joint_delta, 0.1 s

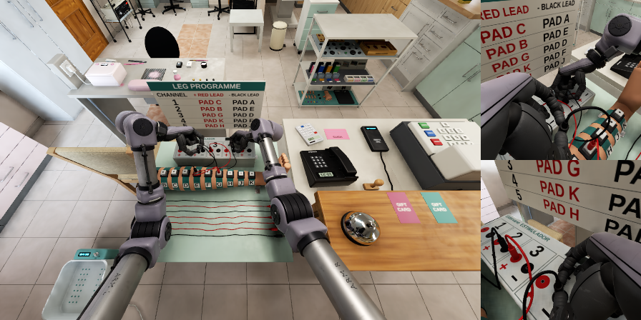R joints 53 -14 42 31 -72 -5, 663 34 932, -35 51 -79, 89 44 -11, 0, tips 16 35 108, 22 56 109, 5 45 63, -12 43 55, -28 40 51. L joints 39 7 98 51 -111 16, 559 158 1072, -37 -48 -80, -89 43 16, 1, tips 15 -35 108, 22 -56 110, 5 -46 62, -12 -43 56, -28 -40 51. Torso joints 802. Base. Head 0 60. Camera 227 0 1579, 50 0 -87, 0 -100 0

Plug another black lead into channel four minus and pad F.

R491499499497504497499t504520489i499481486m500500500r500500500l500501500 L499500502501499502499t502491495i499509494m500500500r500500500l500500500 B500500500 E501500
